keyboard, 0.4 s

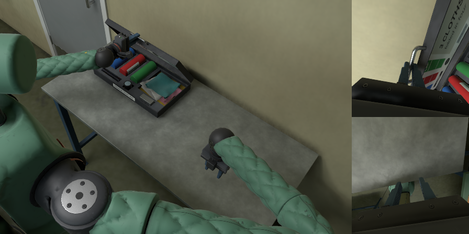R 182 1117 606, -1 100 0, 77 1 -64, 46. L -150 1008 1249, 63 6 77, -4 100 -4, 10. Base. Camera 1317, 3 79 61, 100 -3 0

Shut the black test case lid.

L> a32 f35 s38 k2 j2 x3
